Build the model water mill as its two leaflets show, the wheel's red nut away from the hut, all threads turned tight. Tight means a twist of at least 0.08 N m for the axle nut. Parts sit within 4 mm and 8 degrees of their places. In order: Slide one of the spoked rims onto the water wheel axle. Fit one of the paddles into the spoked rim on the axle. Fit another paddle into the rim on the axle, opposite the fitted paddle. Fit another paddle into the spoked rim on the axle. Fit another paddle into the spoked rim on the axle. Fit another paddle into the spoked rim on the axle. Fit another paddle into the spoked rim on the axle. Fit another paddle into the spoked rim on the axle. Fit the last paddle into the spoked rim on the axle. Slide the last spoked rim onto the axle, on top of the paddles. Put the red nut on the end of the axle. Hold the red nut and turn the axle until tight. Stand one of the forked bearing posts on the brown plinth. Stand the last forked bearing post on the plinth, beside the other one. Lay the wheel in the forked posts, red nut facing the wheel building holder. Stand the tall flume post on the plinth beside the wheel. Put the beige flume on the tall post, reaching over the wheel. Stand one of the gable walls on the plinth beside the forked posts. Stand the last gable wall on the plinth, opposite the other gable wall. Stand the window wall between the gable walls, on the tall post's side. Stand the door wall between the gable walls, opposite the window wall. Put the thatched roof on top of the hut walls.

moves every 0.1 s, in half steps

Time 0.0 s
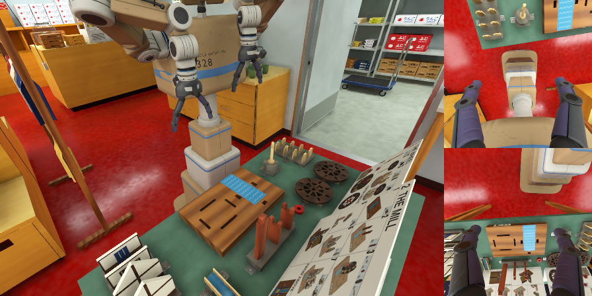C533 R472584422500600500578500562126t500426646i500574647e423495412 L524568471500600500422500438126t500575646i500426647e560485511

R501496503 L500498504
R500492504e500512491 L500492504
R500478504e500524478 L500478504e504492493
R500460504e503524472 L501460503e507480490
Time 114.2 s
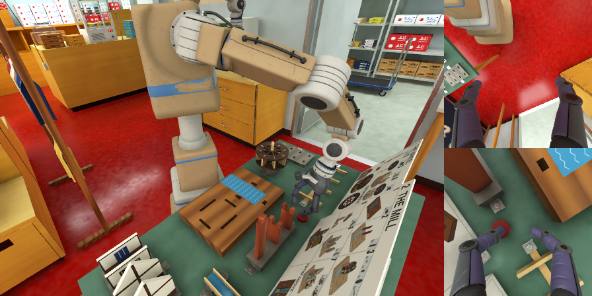C533 R560644376466594493483501599042t500470645i500528646e551538365 L518559555500600500473500596126t500575646i500426647e473476582

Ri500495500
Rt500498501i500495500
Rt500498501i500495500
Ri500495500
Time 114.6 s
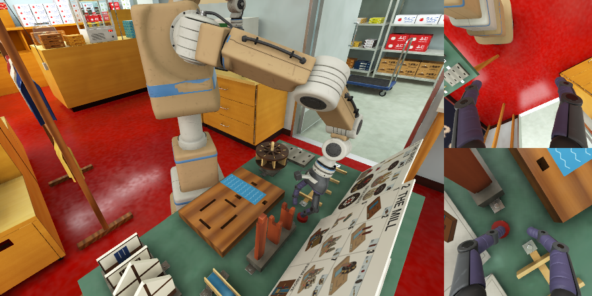C533 R560645377466594492483502599037t500470645i500523646e551538366 L518559555500600500473500596126t500575646i500426647e473476582

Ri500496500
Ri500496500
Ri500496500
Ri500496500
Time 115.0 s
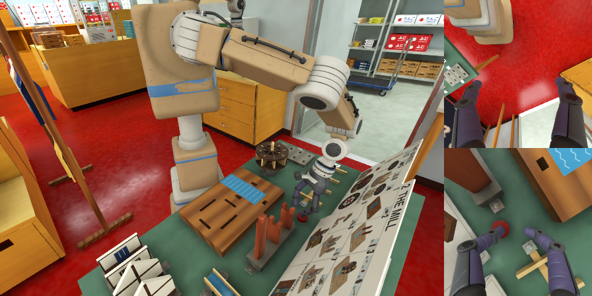C533 R560645377466594492483502599031t500469644i500517646e551538366 L518559555500600500473500596126t500575646i500426647e473476582

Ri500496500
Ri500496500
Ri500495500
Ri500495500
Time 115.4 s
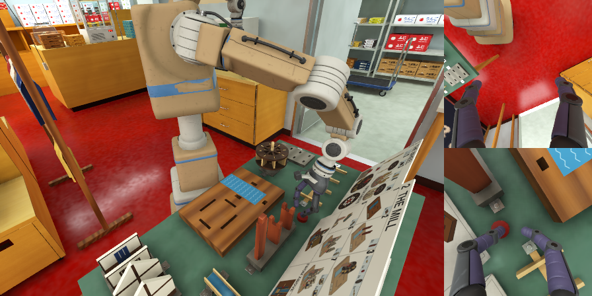C533 R560645377466594492483502599026t500469644i500512646e551538366 L518559555500600500473500596126t500575646i500426647e473476582

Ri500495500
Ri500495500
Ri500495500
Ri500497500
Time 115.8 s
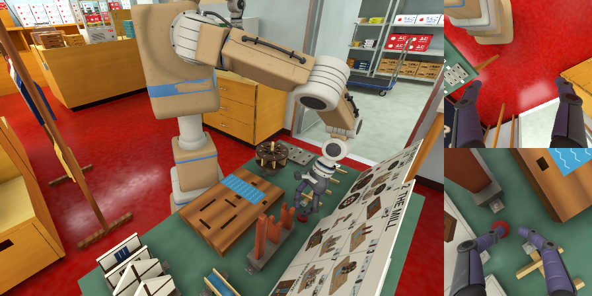C533 R560645377466594492483502599021t500469644i500507647e551538366 L518559555500600500473500596126t500575646i500426647e473476582

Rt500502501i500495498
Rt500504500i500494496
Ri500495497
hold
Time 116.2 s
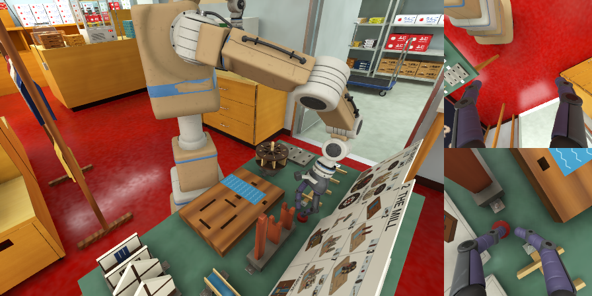C533 R560645376466594492483502599013t500471644i500501643e551538366 L518559555500600500473500596126t500575646i500426647e473476582

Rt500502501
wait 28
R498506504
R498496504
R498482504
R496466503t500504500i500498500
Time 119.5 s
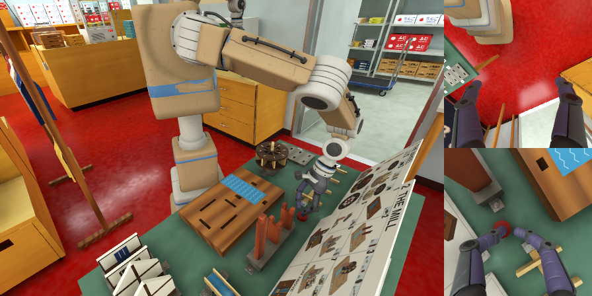C533 R560644377466594493482501598012t500472645i500500643e551537365 L519559554500600500473500596126t500575646i500426647e473476582

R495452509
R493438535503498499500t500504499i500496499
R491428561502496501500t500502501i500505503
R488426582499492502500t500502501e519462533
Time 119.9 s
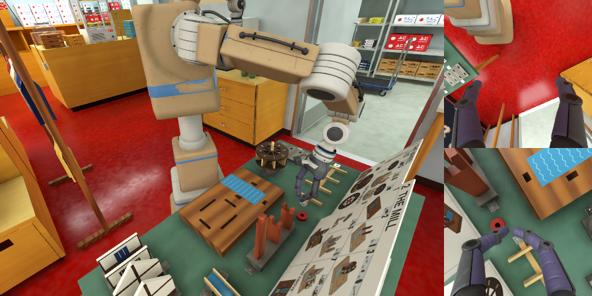C533 R559632384467594494481500598006t500476645i500499644e552530362 L518559554500600500473500596126t500575646i500426647e473476582

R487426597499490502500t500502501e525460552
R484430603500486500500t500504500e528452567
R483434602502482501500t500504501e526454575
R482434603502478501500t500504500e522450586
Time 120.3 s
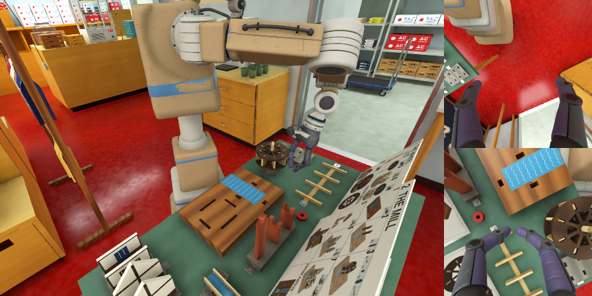C533 R557618404468594491471500596007t500480646i500504646e557520373 L519559554500600500473500596126t500575646i500426647e473476582

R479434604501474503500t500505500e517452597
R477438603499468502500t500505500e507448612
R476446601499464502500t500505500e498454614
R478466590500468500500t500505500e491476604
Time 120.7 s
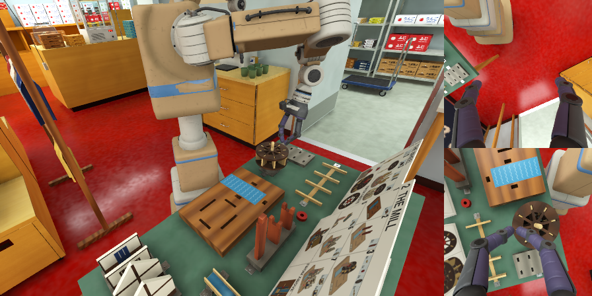C533 R553605426470594483451500587001t500486646i500504646e559510394 L518559555500600500473500596126t500575646i500426647e473476582

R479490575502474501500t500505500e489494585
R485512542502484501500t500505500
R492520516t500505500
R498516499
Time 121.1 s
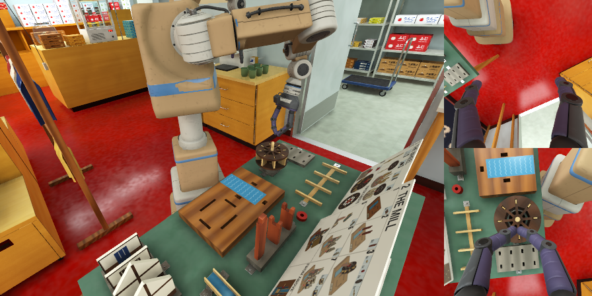C533 R551606437472594480440500580000t500491646i500505647e557510407 L518559555500600500473500596126t500575646i500426647e473476582

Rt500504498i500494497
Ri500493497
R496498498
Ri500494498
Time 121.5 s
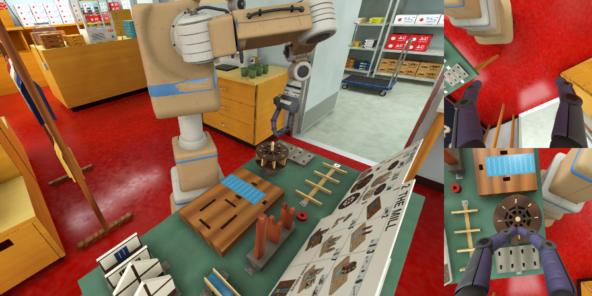C533 R551607436472594480440500580000t500492646i500505646e557511407 L518559555500600500473500596126t500575646i500426647e473476582

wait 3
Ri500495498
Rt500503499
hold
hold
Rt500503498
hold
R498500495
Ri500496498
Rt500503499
